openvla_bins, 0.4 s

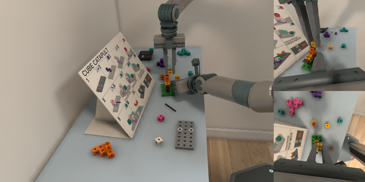R 152 -92 1075, 10 85 51, 99 -1 -17, 19. L 173 -38 1098, -33 -5 94, 91 -29 30, 0. Base. Camera 584, -10 -85 -51

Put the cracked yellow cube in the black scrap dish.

132 126 126 128 128 128 19 128 128 128 128 128 128 1 128 128 128
